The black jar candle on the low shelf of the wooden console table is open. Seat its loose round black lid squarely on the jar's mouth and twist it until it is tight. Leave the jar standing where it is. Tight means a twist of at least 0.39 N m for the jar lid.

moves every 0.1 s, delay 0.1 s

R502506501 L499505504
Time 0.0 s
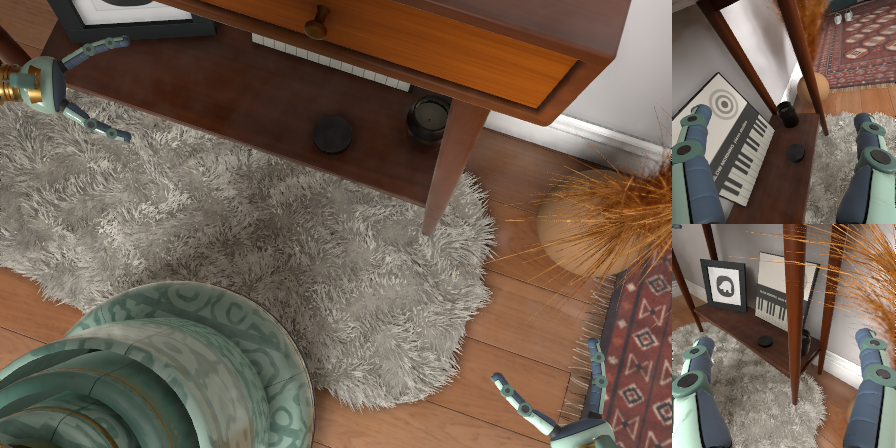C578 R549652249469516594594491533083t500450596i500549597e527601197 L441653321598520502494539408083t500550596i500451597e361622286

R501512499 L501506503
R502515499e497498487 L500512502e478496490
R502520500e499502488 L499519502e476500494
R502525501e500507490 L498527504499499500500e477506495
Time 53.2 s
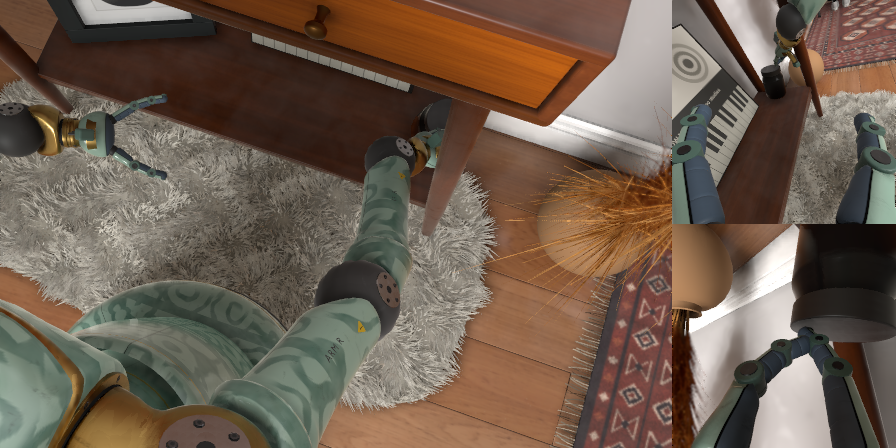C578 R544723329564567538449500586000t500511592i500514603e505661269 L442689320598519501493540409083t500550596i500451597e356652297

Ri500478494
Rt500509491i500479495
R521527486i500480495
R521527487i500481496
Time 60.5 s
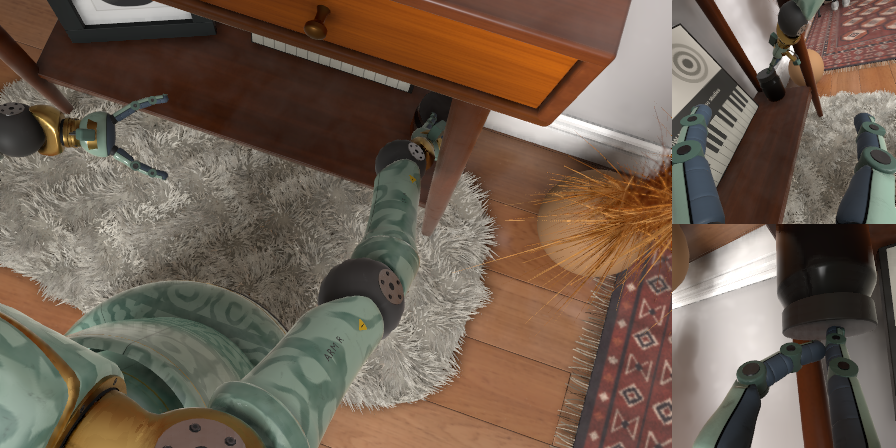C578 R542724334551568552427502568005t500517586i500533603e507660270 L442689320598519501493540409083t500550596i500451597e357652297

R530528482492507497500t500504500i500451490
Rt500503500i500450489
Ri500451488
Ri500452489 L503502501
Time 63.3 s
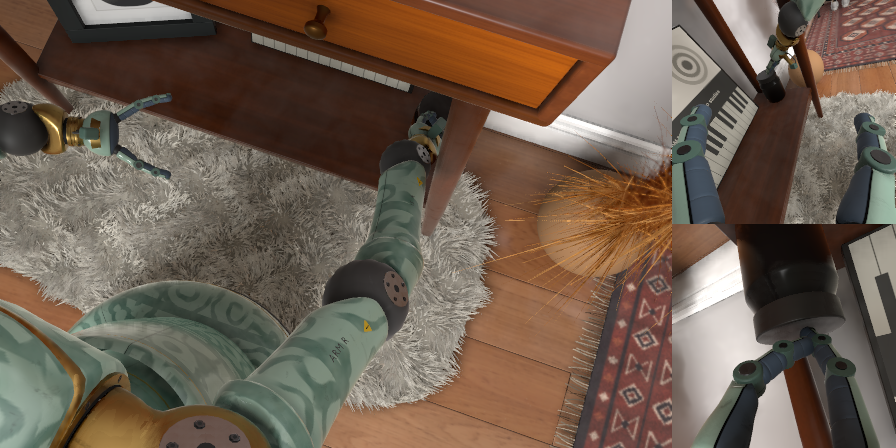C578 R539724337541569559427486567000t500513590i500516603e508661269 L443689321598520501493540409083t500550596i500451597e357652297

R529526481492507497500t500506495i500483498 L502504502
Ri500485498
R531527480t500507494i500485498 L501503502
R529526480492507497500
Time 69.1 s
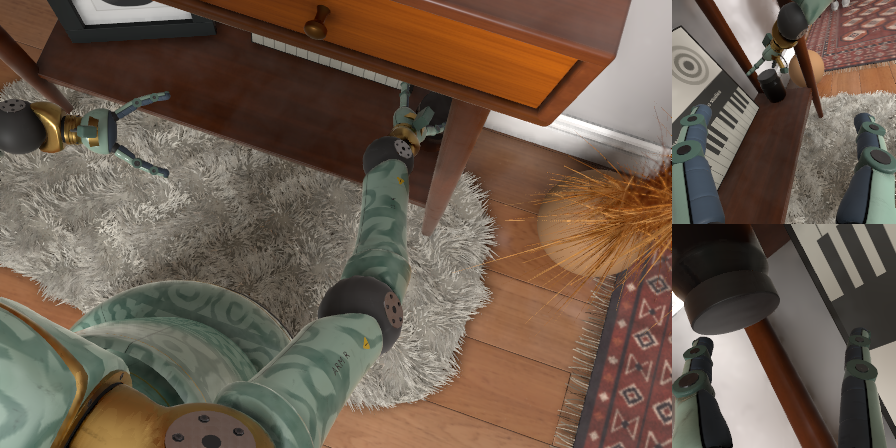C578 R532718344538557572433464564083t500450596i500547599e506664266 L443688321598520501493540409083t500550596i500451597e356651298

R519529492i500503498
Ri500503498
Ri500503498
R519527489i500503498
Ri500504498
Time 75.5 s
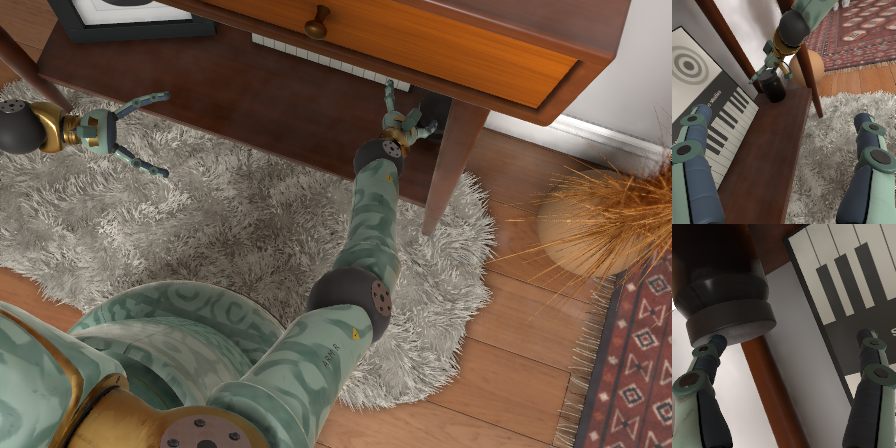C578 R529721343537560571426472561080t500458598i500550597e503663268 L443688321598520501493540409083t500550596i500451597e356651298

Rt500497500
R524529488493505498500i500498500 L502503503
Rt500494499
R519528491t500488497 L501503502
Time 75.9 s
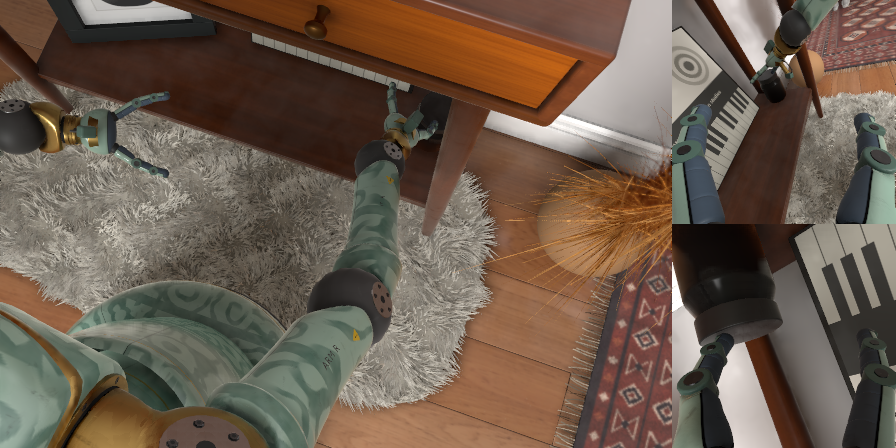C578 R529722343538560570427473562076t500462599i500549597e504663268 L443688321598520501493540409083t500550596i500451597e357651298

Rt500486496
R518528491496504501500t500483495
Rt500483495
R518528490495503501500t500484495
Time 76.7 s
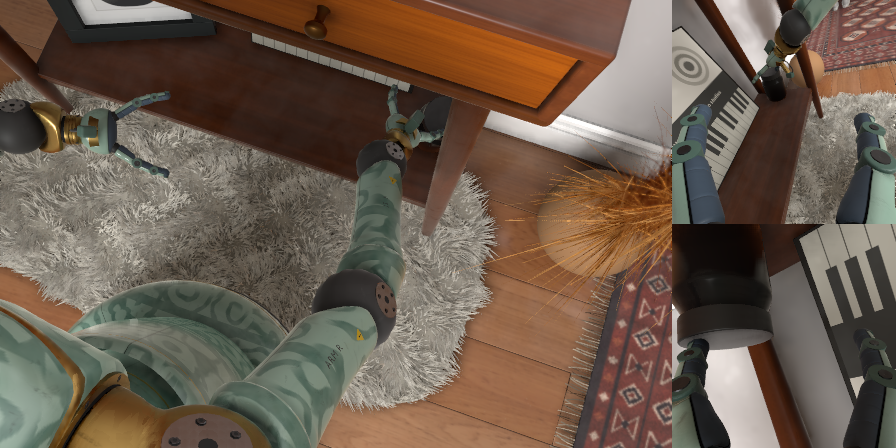C578 R530722342538561570425476562083t500448595i500547597e505663267 L443688321598520501493540409083t500550596i500451597e356651298

R516526493496499501500t500504502
R517526493496500501500t500507504
R516526493496500501500t500509505
R516527492495500501500t500508504
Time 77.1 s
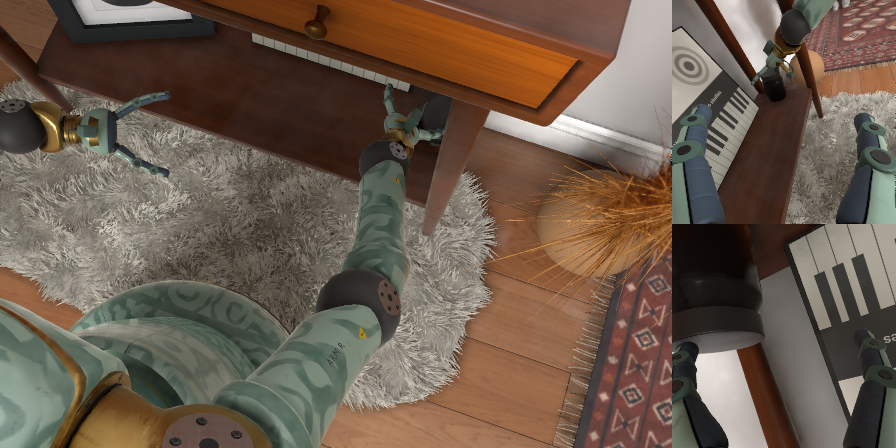C578 R528722343532561572421475556083t500444592i500547597e506663268 L443688321598520501493540409083t500550596i500451597e356651298

R516528492t500506503
R517528492t500507503
R517528493
R516528493t500508503
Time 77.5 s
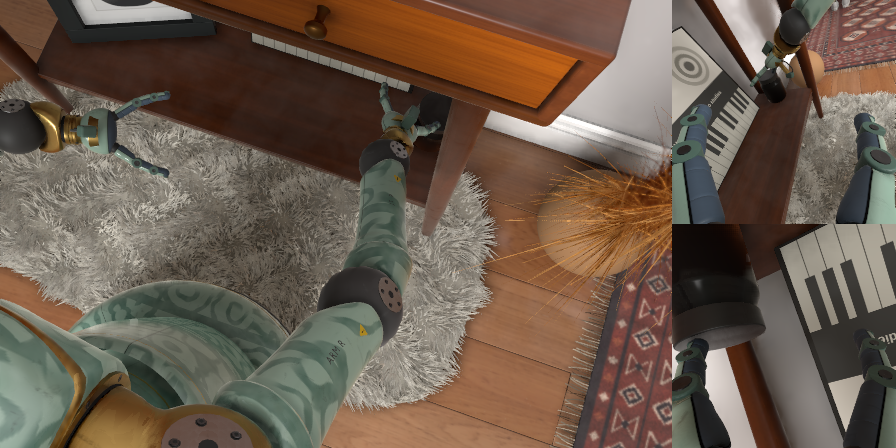C578 R527722344529561573419475553083t500448595i500547597e506662268 L443688321598520501493540409083t500550596i500451597e356651298

R516528493t500508503
R515528494t500509503
R516528495t500510504
R516529495
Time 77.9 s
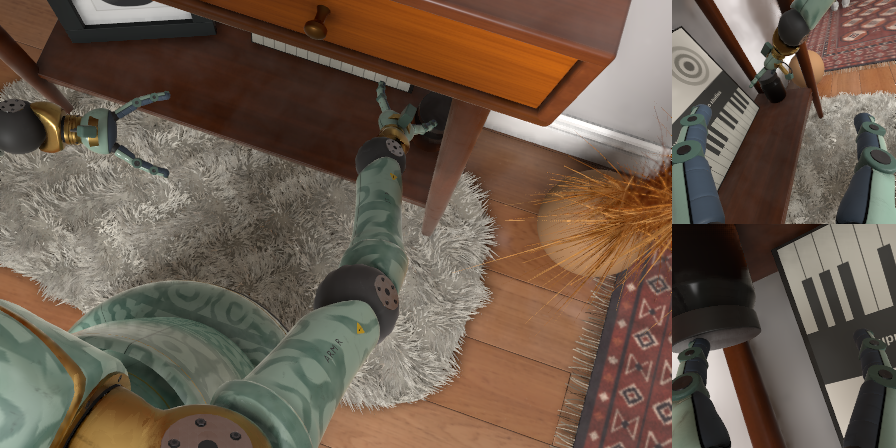C578 R526722345529562573419476553083t500448595i500547597e505662269 L443688321598520501493540409083t500550596i500451597e356651298

Rt500511504
Rt500512504
Rt500513504
Rt500513504
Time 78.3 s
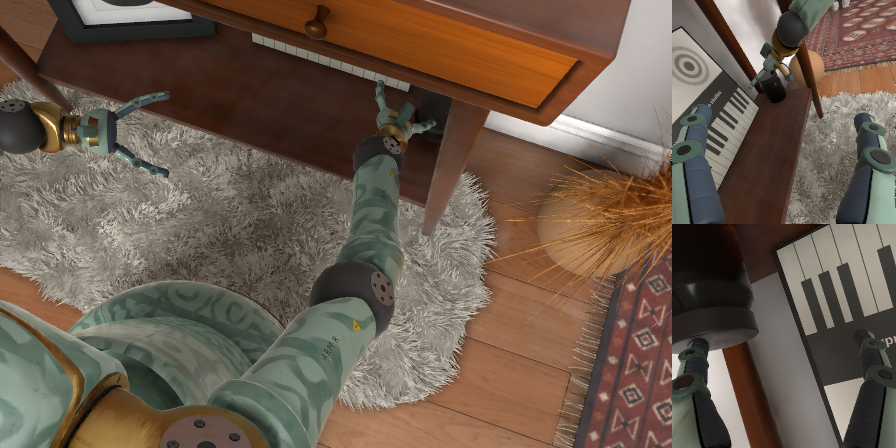C578 R526722345530562572419477554083t500448595i500547597e504662270 L443688321598520501493540409083t500550596i500451597e356651298

Rt500514504
R517528494
R518527492t500514504
R519526492t500514504
hold
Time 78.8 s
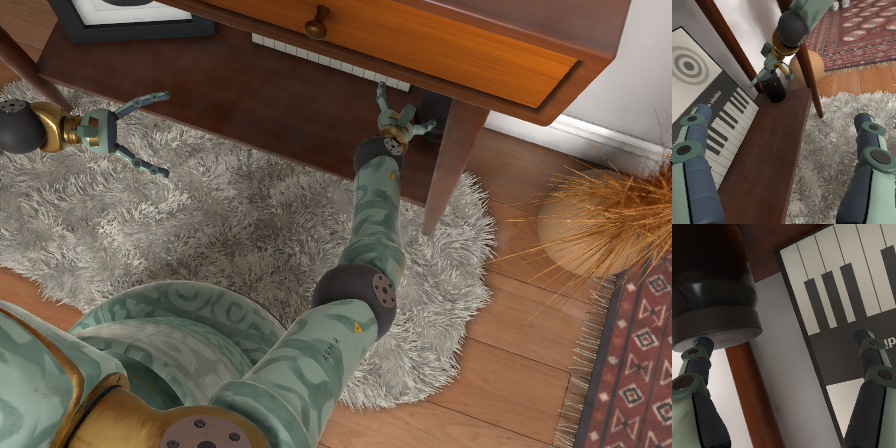C578 R526722344531562572419477554083t500451596i500547597e505662269 L443688321598520501493540409083t500550596i500451597e356651298

hold
hold
R515526496t500505501
R514526497t500503501
R513527497t500502501
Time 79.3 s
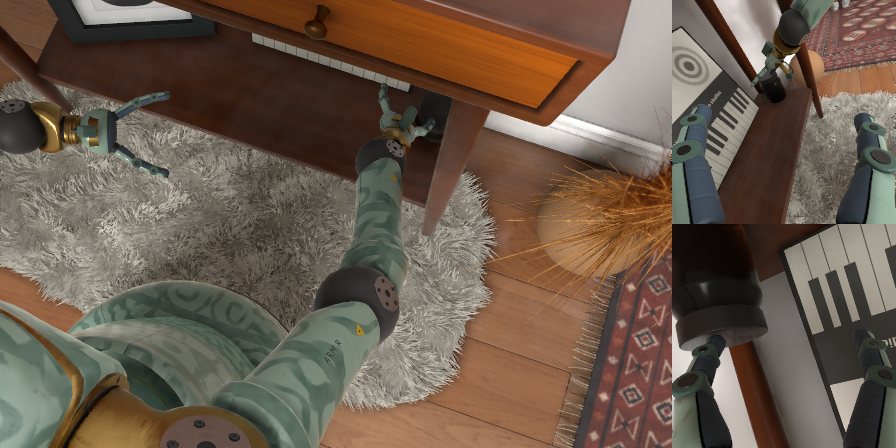C578 R527722344531562572420477555079t500457598i500547597e505662268 L443688321598520501493540409083t500550596i500451597e356651298

R515527496t500503501
R516527496
R516528495t500504502
R516528496t500505502
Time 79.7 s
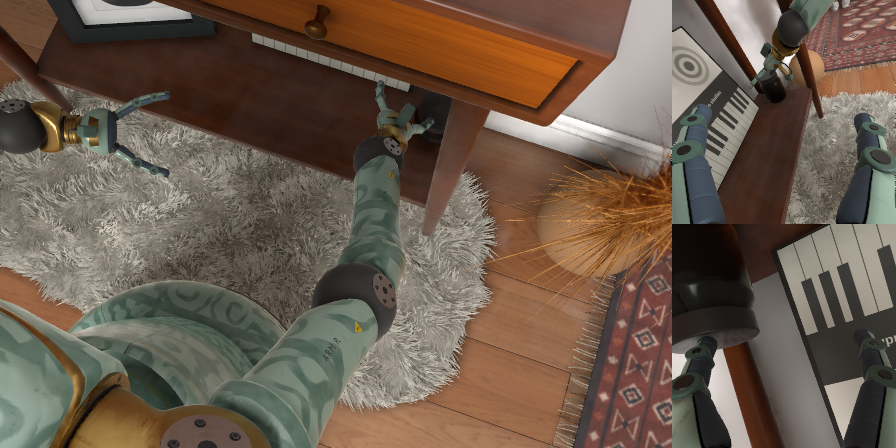C578 R525722345530562573419476554083t500452597i500547597e505662269 L443688321598520501493540409083t500550596i500451597e356651298

R517528496
R517528495
hold
Rt500508503
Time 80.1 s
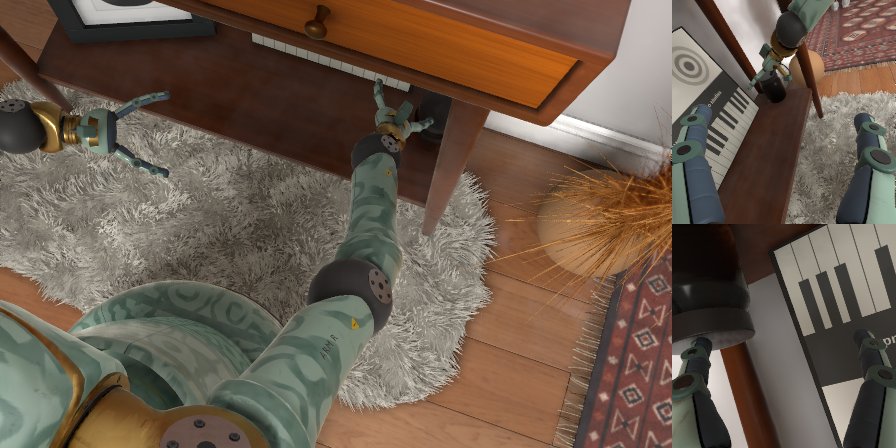C578 R525722346530562572419476554083t500449596i500547597e504662270 L443688321598520501493540409083t500550596i500451597e356651298

R519528493496504501500t500509503
hold
Rt500510503
hold
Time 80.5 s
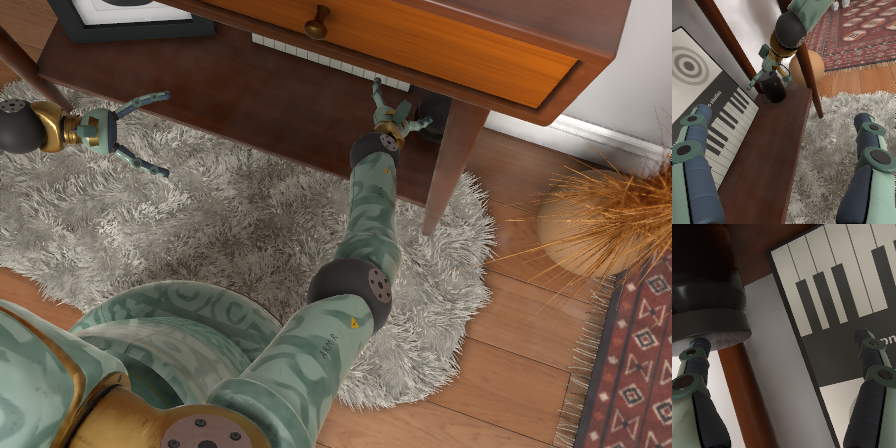C578 R524722346530562573419476554083t500449595i500547597e503662270 L443688321598520501493540409083t500550596i500451597e356651298

Rt500511504
R519529493
R518529494t500511504
R517529496
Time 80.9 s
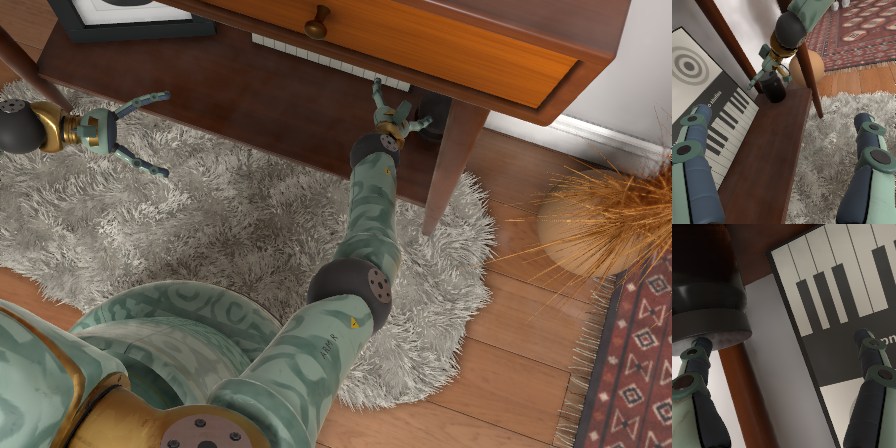C578 R524722346530562573419476554083t500450596i500547597e503662270 L443688321598520501493540409083t500550596i500451597e356651298

hold
R518530496t500511503
R517530497496503502500t500511503
R517530498
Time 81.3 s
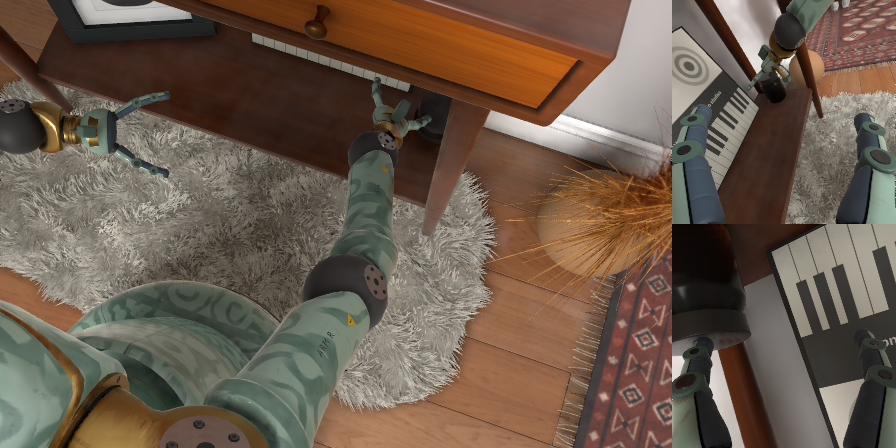C578 R524722346531562572420477555083t500450596i500547597e502662272 L443688321598520501493540409083t500550596i500451597e356651298

hold
R519530496t500512504
hold
hold
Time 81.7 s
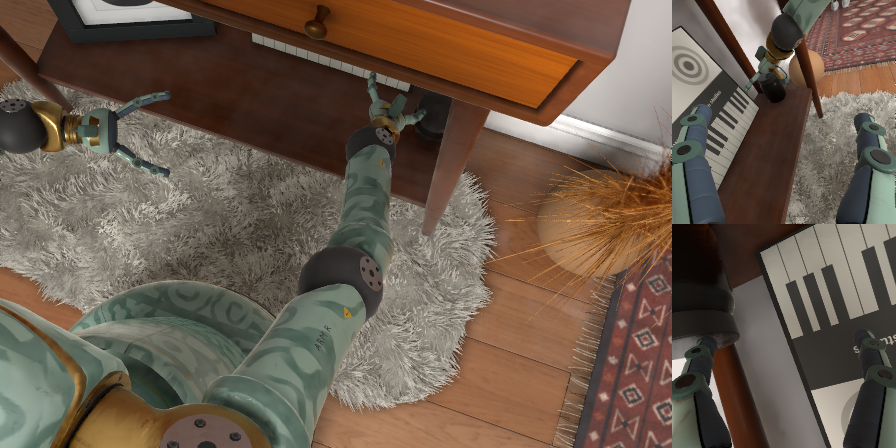C578 R523722348529562573419475553083t500452597i500547597e501661273 L443688321598520501493540409083t500550596i500451597e356651298

hold
Rt500506501
R522531491t500505501
R523530491t500504501
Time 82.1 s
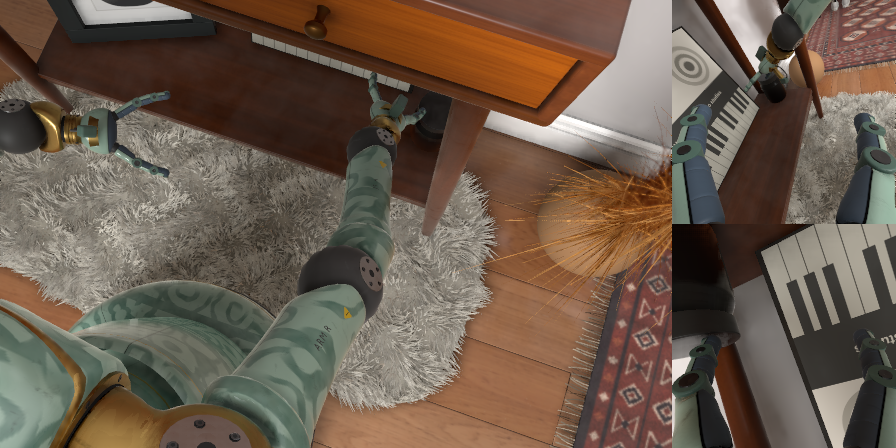C578 R523722348529562573419475553082t500455598i500547597e501661273 L443688321598520501493540409083t500550596i500451597e356651298

R523528490
R524526489t500503501
R527524489t500502501
R530523487494506498500t500497499
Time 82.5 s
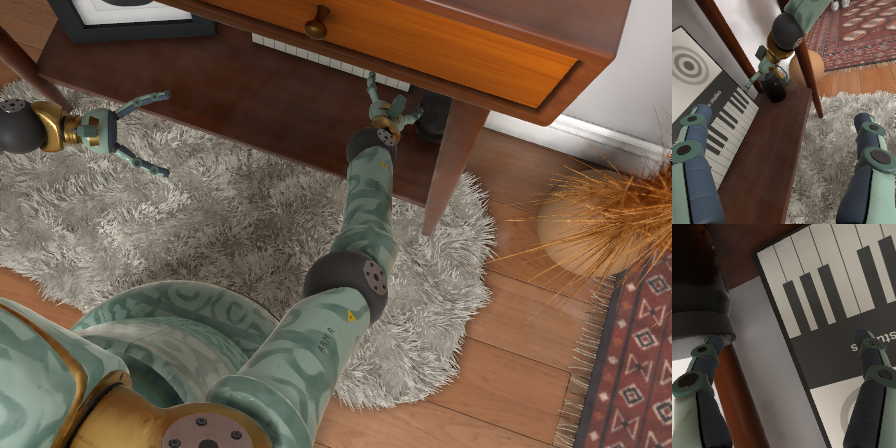C578 R522721348527561574419473552080t500457598i500547597e503662272 L443688321598520501493540409083t500550596i500451597e356651298

R532523485494507498500t500495498
R533522483495508498500
R533523483495509498500
R533523483494509498500
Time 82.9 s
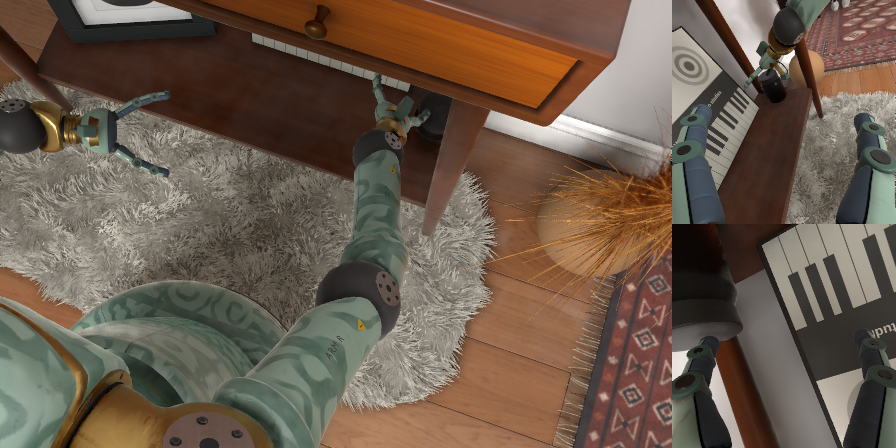C578 R525720347528561574420472553083t500453597i500547597e506662268 L443688321598520501493540409083t500550596i500451597e356651298

R532524484494508498500
R530526486494507498500
R527526488494507498500
R525525489
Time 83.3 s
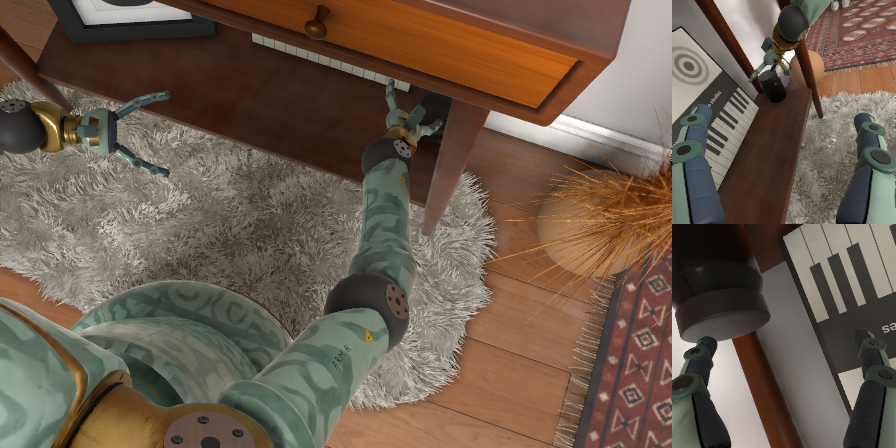C578 R529720344532561573423472557083t500452596i500547597e507662266 L443688321598520501493540409083t500550596i500451597e356651298

R524525489
hold
hold
R519524490494504498500
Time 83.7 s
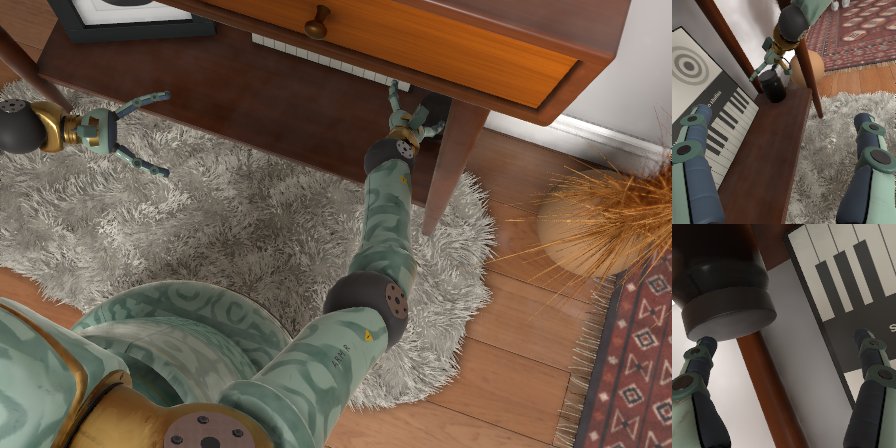C578 R530720344532561572424472558083t500452596i500547597e507662267 L443688321598520501493540409083t500550596i500451597e356651298

R516524491494503498500
R514524492495501498500
R513524493495501498500
R514524493494501498500
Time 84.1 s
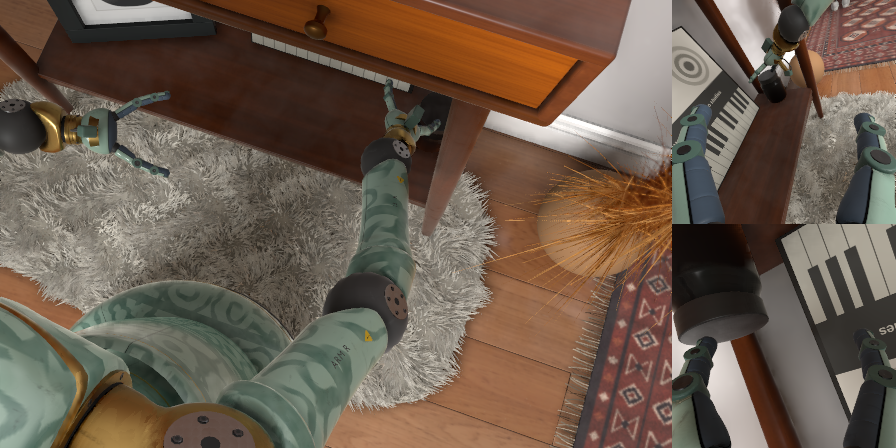C578 R528720344530560574422471555083t500452596i500547597e507663266 L443688321598520501493540409083t500550596i500451597e356651298

R516524493494501498500
R519525493
R521526492
R522525491
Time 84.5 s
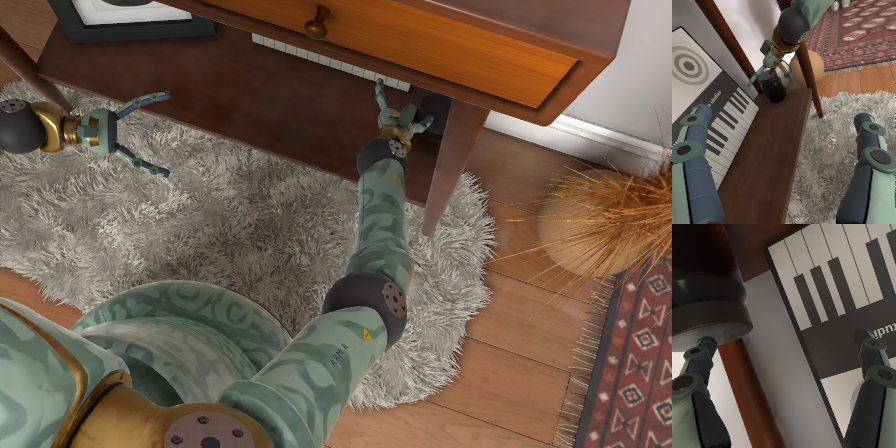C578 R525720345526560575419471551083t500452596i500547597e507663267 L443688321598520501493540409083t500550596i500451597e356651298

hold
hold
R521526491
R519527492
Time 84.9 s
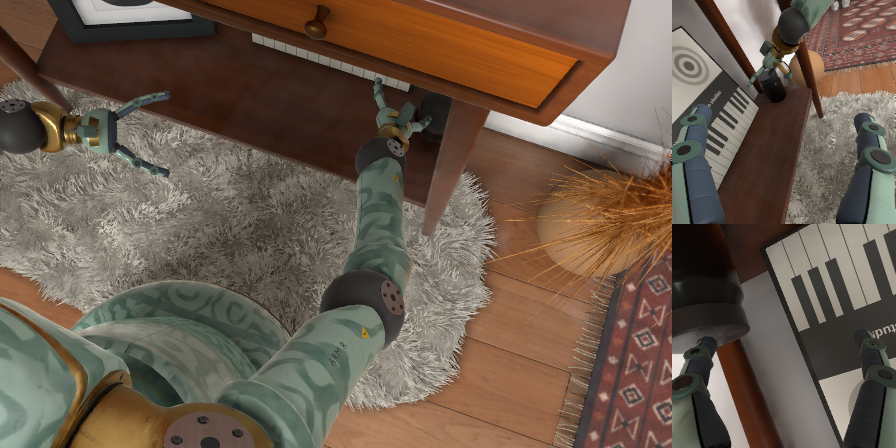C578 R524720345526560575419471551083t500452596i500547597e506663267 L443688321598520501493540409083t500550596i500451597e356651298

R520529491493505498500
R522530490
R523530490
R522530491t500499500
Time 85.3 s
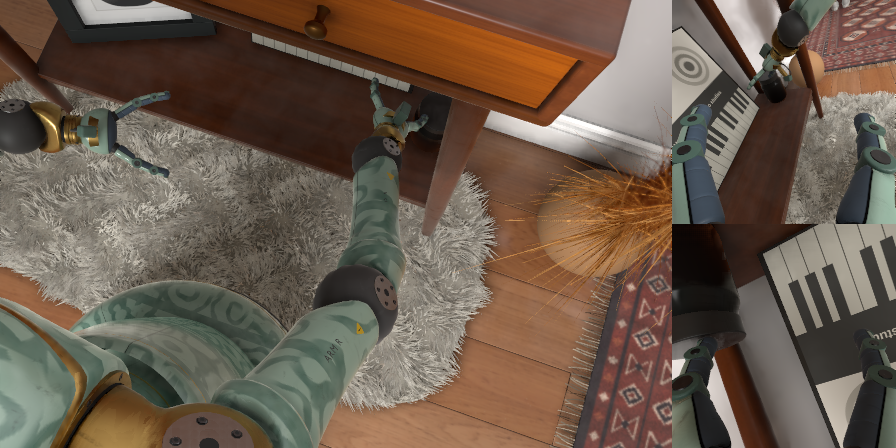C578 R523721346527561575419472551083t500453597i500547597e505663268 L443688321598520501493540409083t500550596i500451597e356651298

R520530493494505499500
R518530495t500495499
R517530496495505500500t500494499
R517530497
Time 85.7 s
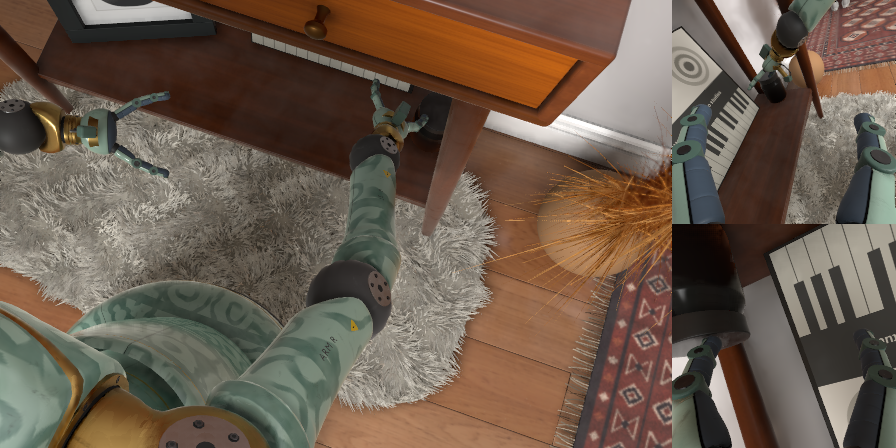C578 R524722346529562573419475553082t500455597i500547597e503662270 L443688321598520501493540409083t500550596i500451597e356651298

R518530496t500495499
hold
Rt500502500
hold
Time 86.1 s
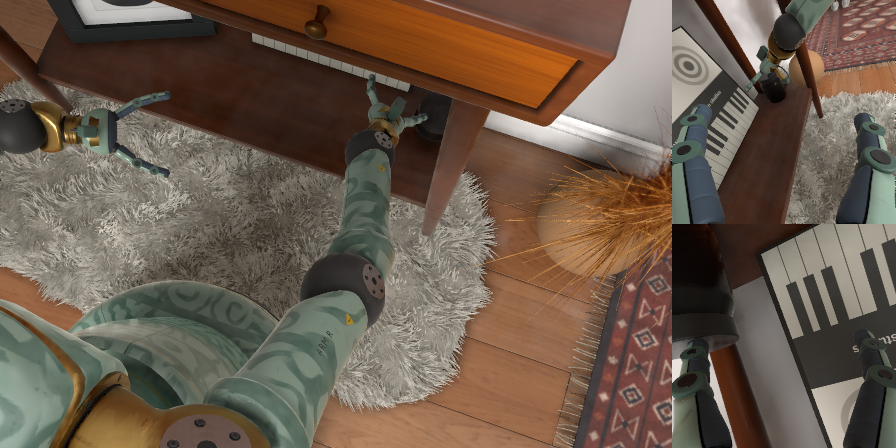C578 R522722348529561574419475553083t500447595i500547597e502662272 L443688321598520501493540409083t500550596i500451597e356651298

Rt500505501
R523532490t500506502
hold
R521533492t500506503
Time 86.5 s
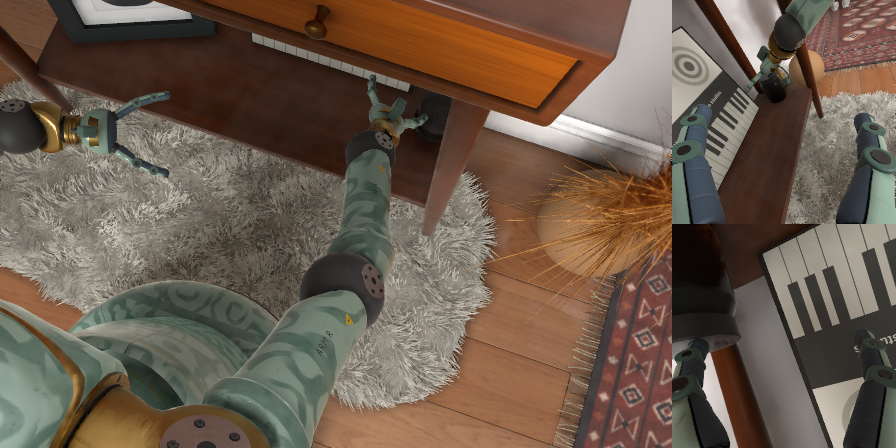C578 R522722347529561573419475553083t500448594i500547597e502662272 L443688321598520501493540409083t500550596i500451597e356651298

R519533494t500505502
hold
R529533486492506497500 L502504503
hold
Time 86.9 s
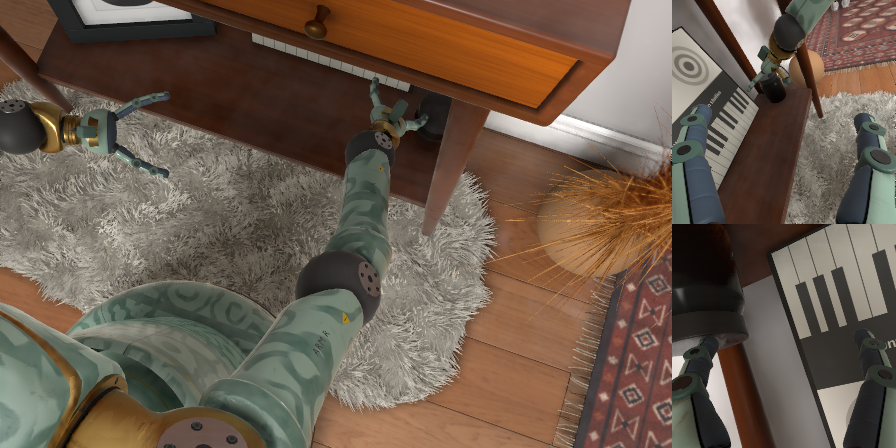C578 R524722346532562572419478555083t500454596i500547597e501662272 L443688321598520501493540409083t500550596i500451597e357651298

R524531490495505501500t500496500
Rt500492499
Rt500489498
Rt500487497
R522530491t500485497
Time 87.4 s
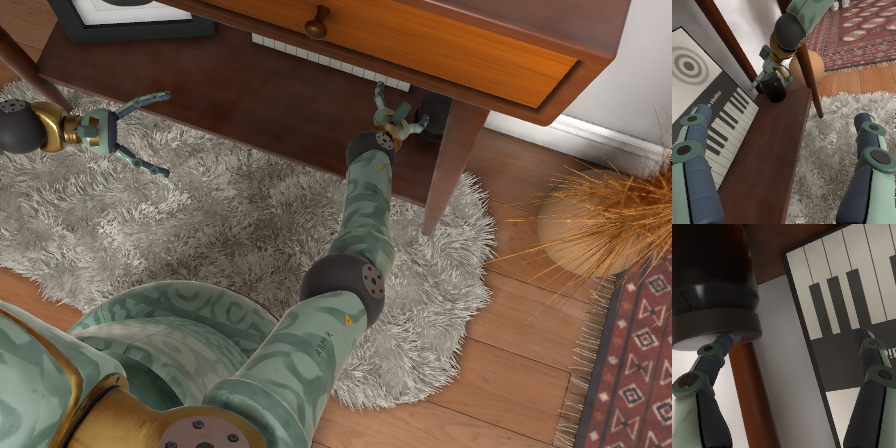C578 R525723345536563569420483558075t500462598i500548597e502662272 L443688321598520501493540409083t500550596i500451597e357651298

R523528490t500484496
R523525490497504502500t500482495
R521523492t500478492
R523521490498506503500t500481492
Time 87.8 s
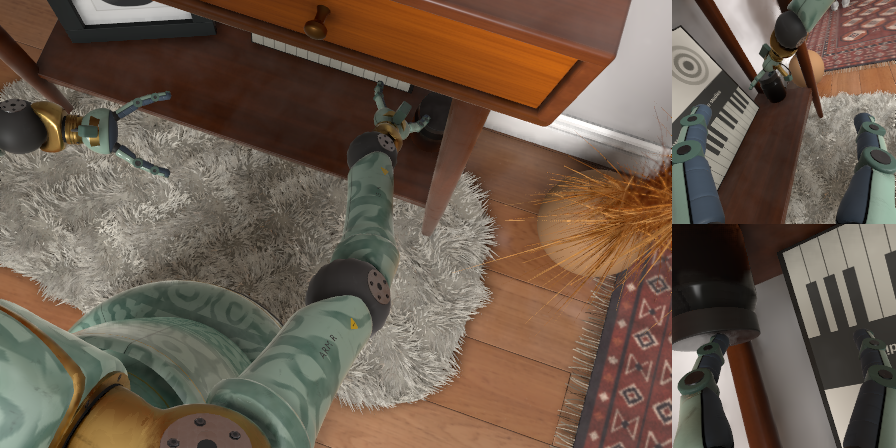C578 R525722345534563570420480556083t500453598i500548597e503663270 L443688321598520501493540409083t500550596i500451597e357651298

R526518488499510505500t500497498
R527518488500512506500t500507503
R527518489500511506500t500509504 L501503502
R526519490500511506500t500507503
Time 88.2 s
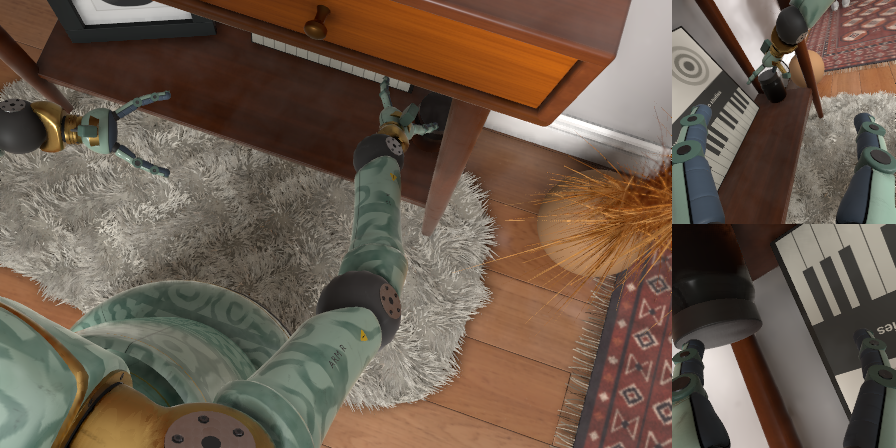C578 R526720345533561572426470559083t500445594i500548597e506663267 L443688321598520501493540409083t500550596i500451597e356651298

R525521489500511506500
R524523489499510505500
R523524490498509504500
R520525490496507503500
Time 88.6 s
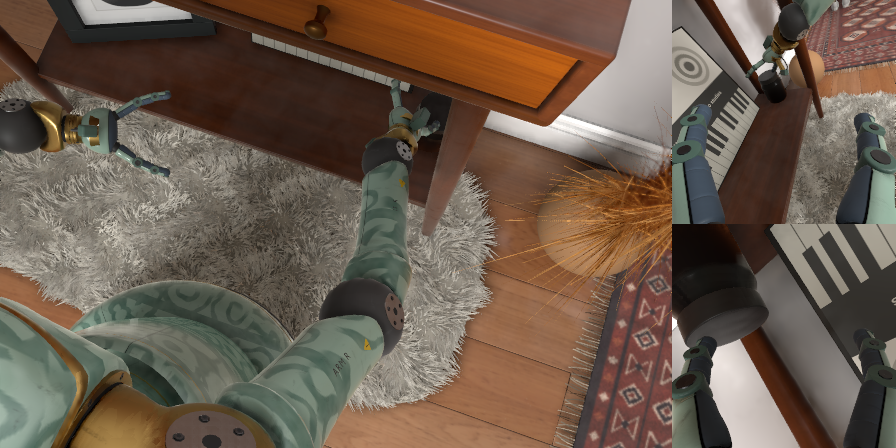C578 R530718344533559574436456563083t500452597i500548597e506664265 L443688321598520501493540409083t500550596i500451597e356651298

R519525490
hold
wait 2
R517527490
R517530490
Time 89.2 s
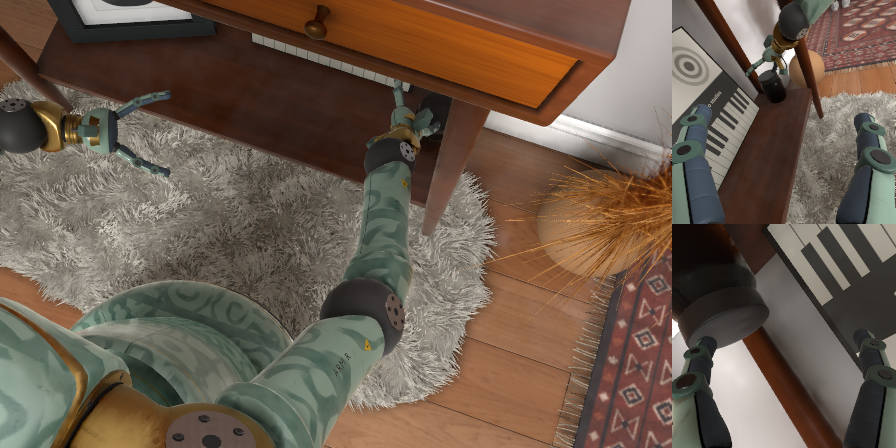C578 R530718344532559574438454563083t500452597i500548597e506664265 L443688321598520501493540409083t500550596i500451597e356651298

R518531490
R518531491
R514531494t500497499
R509530498t500492498
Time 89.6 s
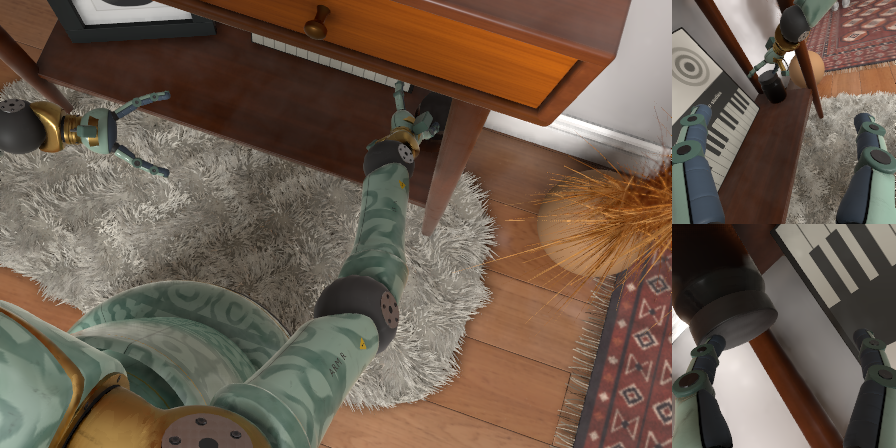C578 R531720343534560573439456565078t500459598i500548597e505664266 L443688321598519501493540409083t500550596i500451597e356651298

R506530501t500489497
R506530500t500490497
R508531496496503502500
hold
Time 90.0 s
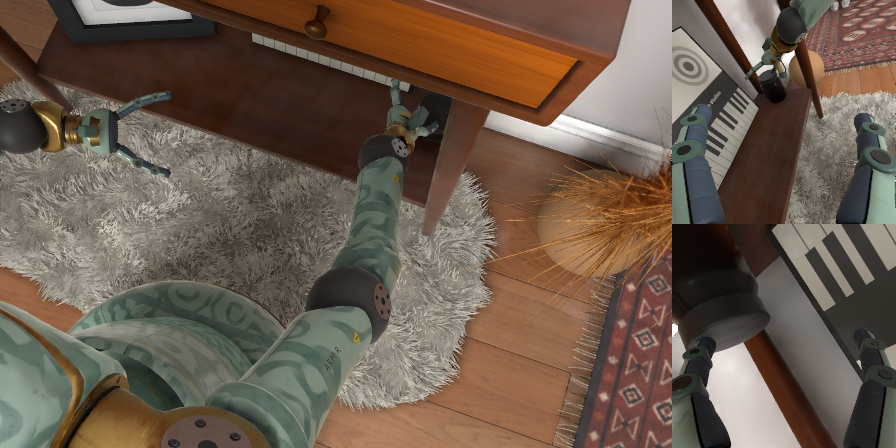C578 R529719345535559573437457565083t500452596i500548597e503663269 L443688321598520501493540409083t500550596i500451597e357651298

hold
Rt500502501
Rt500504502
R515531490t500505502
